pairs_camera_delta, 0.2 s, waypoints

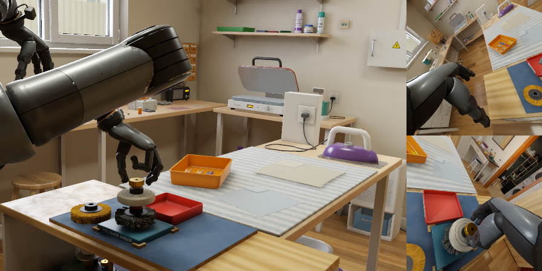R -154 97 1061, -5 98 19, 99 3 11, 39, tips 17 19 124, 26 75 125, 6 74 125, -13 40 66. L -423 -144 1139, -5 98 19, -30 17 -94, 96, tips 17 13 122, 29 -106 123, 6 -107 125, -18 -107 121. Camera 1291, 4 -98 -19

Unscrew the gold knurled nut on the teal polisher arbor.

R: position x=-1 y=+0 z=+0 rotation rx=-1.6 ry=+26.0 rz=+4.9 grip=-10 thumb thumb_x=+0 thumb_y=+6 thumb_z=+0 index index_x=+0 index_y=-5 index_z=+0 middle middle_x=+0 middle_y=-6 middle_z=+0 ring ring_x=+0 ring_y=+0 ring_z=+0 | L: position x=+0 y=+0 z=+0 rotation rx=+0.0 ry=+0.0 rz=+0.0
